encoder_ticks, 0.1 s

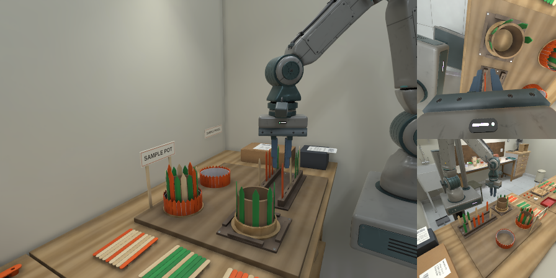R joints -14 7 28 127 -5 47 -69, 332 234 168, 0 0 -100, 90 43 0, 18. Torso joints 480. Camera 110 801 363, 61 -76 -21, -78 -62 -4
1886,2128,2371,3493,1990,2581,1258,18,480

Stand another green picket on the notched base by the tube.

1948,2077,2333,3535,2026,2583,1178,18,480
